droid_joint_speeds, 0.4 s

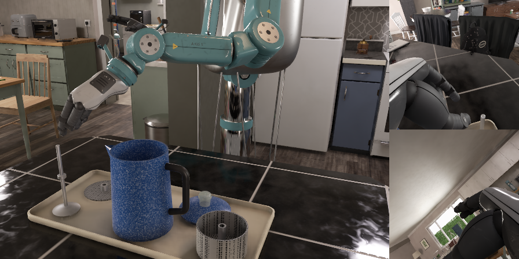R joints -23 23 6 115 33 17 68, 421 -305 368, 77 62 14, 54 -76 35, 96, tips 15 -12 123, 21 106 124, 4 106 125. L joints 14 41 3 78 26 -49 66, 532 539 212, 49 -28 -82, -49 -87 0, 13, tips 15 -27 124, 16 -66 125, 6 -44 74. Torso joints 590. Base. Camera 427 1252 448, -19 -92 -34, -98 20 0

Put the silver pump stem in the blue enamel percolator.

[0.00, 0.00, 0.00, 0.00, 0.00, 0.00, 0.00, 0.00, 0.000, 0.000, 0.000, 0.000, 0.000, 0.000, 0.000, 0.000, 0.000, 0.16, -0.18, -0.12, -0.32, -0.16, 0.21, -0.02, 0.87, 0.000, 0.000, 0.000, 0.000, 0.000, 0.000, 0.000, 0.000, 0.000, 0.000, 0.000, 0.000, 0.000]
